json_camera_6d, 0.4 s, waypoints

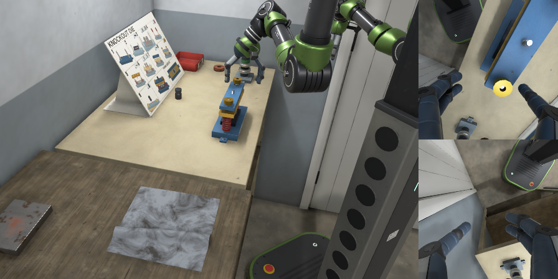R 512 -359 1468, -4 83 56, -50 47 -73, 60, tips 0 -39 145, 12 38 146, -12 38 146. L 125 -219 1275, -4 83 56, -99 4 -12, 97, tips 0 61 144, 12 -53 147, -12 -53 147. Base. Camera 671, 4 -83 -56
{"right": {"position": [0.512, -0.359, 1.468], "rotation": [0.867, 0.309, -0.392, -0.497, 0.467, -0.731], "gripper": 0.060, "thumb": [0.000, -0.039, 0.145], "index": [0.012, 0.038, 0.146], "middle": [-0.012, 0.038, 0.146]}, "left": {"position": [0.125, -0.219, 1.275], "rotation": [0.123, 0.561, -0.818, -0.992, 0.036, -0.125], "gripper": 0.097, "thumb": [0.000, 0.061, 0.144], "index": [0.012, -0.053, 0.147], "middle": [-0.012, -0.053, 0.147]}, "base": [0.000, 0.000, 0.000]}

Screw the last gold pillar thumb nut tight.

{"right": {"position": [0.512, -0.359, 1.468], "rotation": [0.867, 0.309, -0.391, -0.497, 0.466, -0.732], "gripper": 0.060, "thumb": [0.000, -0.040, 0.145], "index": [0.012, 0.037, 0.146], "middle": [-0.012, 0.037, 0.146]}, "left": {"position": [0.140, -0.228, 1.291], "rotation": [0.311, 0.535, -0.785, -0.950, 0.143, -0.278], "gripper": 0.096, "thumb": [0.000, 0.057, 0.145], "index": [0.012, -0.056, 0.146], "middle": [-0.012, -0.056, 0.147]}, "base": [0.000, 0.000, 0.000]}
